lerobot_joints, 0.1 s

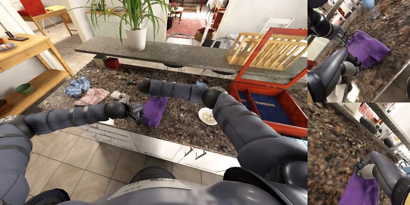R joints 69 14 -85 84 33 -92 96, 599 -31 15, 1 0 -100, 90 -43 1, 0, tips 14 40 125, 20 52 126, 4 48 126, -13 47 122, -28 49 109. L joints 64 41 -88 123 37 -62 52, 440 44 14, 1 -1 -100, -79 62 -2, 0, tips 14 -45 124, 22 -50 125, 4 -47 125, -13 -47 122, -27 -49 109. Torso joints 751. Base. Head -6 52. Camera 122 -7 546, 62 -6 -78, -10 -100 0
{"right_j1.pos": 69.0, "right_j2.pos": 13.7, "right_j3.pos": -84.7, "right_j4.pos": 84.3, "right_j5.pos": 32.5, "right_j6.pos": -91.7, "right_j7.pos": 95.8, "right_grip.pos": 0, "right_thumb_x.pos": 14.4, "right_thumb_y.pos": 39.9, "right_thumb_z.pos": 125.2, "right_index_x.pos": 20.1, "right_index_y.pos": 51.7, "right_index_z.pos": 125.9, "right_middle_x.pos": 4.3, "right_middle_y.pos": 48.3, "right_middle_z.pos": 125.8, "right_ring_x.pos": -12.9, "right_ring_y.pos": 47.2, "right_ring_z.pos": 121.8, "right_little_x.pos": -27.9, "right_little_y.pos": 49.0, "right_little_z.pos": 109.2, "left_j1.pos": 64.3, "left_j2.pos": 40.8, "left_j3.pos": -88.4, "left_j4.pos": 122.7, "left_j5.pos": 36.7, "left_j6.pos": -61.7, "left_j7.pos": 51.9, "left_grip.pos": 0, "left_thumb_x.pos": 13.9, "left_thumb_y.pos": -45.0, "left_thumb_z.pos": 123.9, "left_index_x.pos": 22.2, "left_index_y.pos": -49.5, "left_index_z.pos": 125.5, "left_middle_x.pos": 4.3, "left_middle_y.pos": -46.7, "left_middle_z.pos": 124.8, "left_ring_x.pos": -13.0, "left_ring_y.pos": -47.5, "left_ring_z.pos": 122.0, "left_little_x.pos": -27.1, "left_little_y.pos": -48.9, "left_little_z.pos": 108.7, "t1.pos": 750.8, "forward.pos": 0.0, "left.pos": 0.0, "turn_left.pos": 0.0, "pan.pos": -5.7, "tilt.pos": 51.7}

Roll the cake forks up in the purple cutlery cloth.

{"right_j1.pos": 68.6, "right_j2.pos": 13.5, "right_j3.pos": -85.0, "right_j4.pos": 83.4, "right_j5.pos": 32.5, "right_j6.pos": -91.1, "right_j7.pos": 95.5, "right_grip.pos": 0, "right_thumb_x.pos": 18.6, "right_thumb_y.pos": 72.3, "right_thumb_z.pos": 110.3, "right_index_x.pos": 19.5, "right_index_y.pos": 33.6, "right_index_z.pos": 117.8, "right_middle_x.pos": 5.2, "right_middle_y.pos": 39.7, "right_middle_z.pos": 120.8, "right_ring_x.pos": -12.9, "right_ring_y.pos": 47.4, "right_ring_z.pos": 121.8, "right_little_x.pos": -27.7, "right_little_y.pos": 49.7, "right_little_z.pos": 109.2, "left_j1.pos": 64.2, "left_j2.pos": 40.9, "left_j3.pos": -88.5, "left_j4.pos": 122.1, "left_j5.pos": 36.8, "left_j6.pos": -61.2, "left_j7.pos": 51.6, "left_grip.pos": 0, "left_thumb_x.pos": 18.6, "left_thumb_y.pos": -71.0, "left_thumb_z.pos": 110.3, "left_index_x.pos": 19.2, "left_index_y.pos": -33.0, "left_index_z.pos": 117.9, "left_middle_x.pos": 4.9, "left_middle_y.pos": -40.4, "left_middle_z.pos": 121.3, "left_ring_x.pos": -13.0, "left_ring_y.pos": -47.4, "left_ring_z.pos": 122.0, "left_little_x.pos": -27.5, "left_little_y.pos": -49.3, "left_little_z.pos": 109.2, "t1.pos": 750.2, "forward.pos": 0.0, "left.pos": 0.0, "turn_left.pos": 0.0, "pan.pos": -5.7, "tilt.pos": 51.7}
